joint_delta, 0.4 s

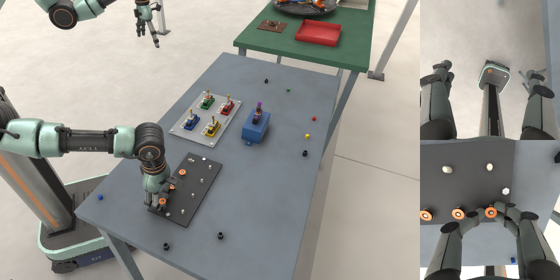R joints -1 36 76 37 -77 126, 391 -490 845, 0 0 -100, -70 -71 0, 15, tips 0 -17 146, 12 15 147, -12 15 147. L joints 19 4 93 4 -111 109, 509 258 994, 0 0 -100, 31 -95 0, 126, tips 0 75 145, 12 -74 147, -12 -74 147. Torso joints 885. Base. Camera 382 -944 1512, 23 67 -70, 94 -33 0

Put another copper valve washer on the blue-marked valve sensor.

R496505510504495505485t500507497i500496497m500495497 B500500500
